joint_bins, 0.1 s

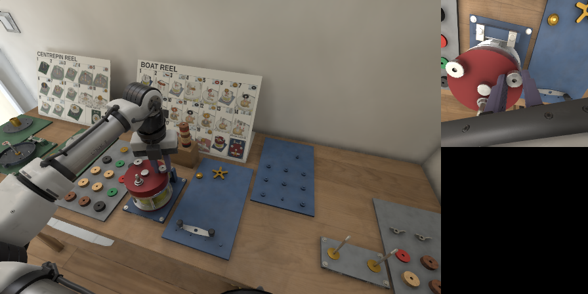R joints -97 91 79 110 -95 -100 142, 585 312 138, 0 0 -100, 42 -91 0, 23. Torso joints 643. Base. Head 18 43. Camera 249 26 600, 70 23 -68, 31 -95 0

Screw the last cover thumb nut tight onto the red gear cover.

128 128 128 128 128 128 128 0 128 128 128 128 128 128
